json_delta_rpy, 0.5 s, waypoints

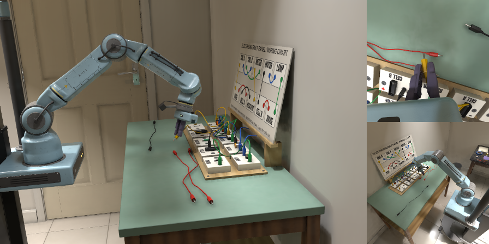R 598 -57 892, -33 -17 -93, -48 88 1, 11. Base. Camera 468 -1476 1304, 11 96 -25, 99 -12 -6

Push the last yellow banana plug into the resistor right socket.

{"arm": {"position": {"x": 76.1, "y": -2.2, "z": 13.9}, "rotation": {"roll": 18.0, "pitch": -29.5, "yaw": -5.8}, "grip": 0.00}}
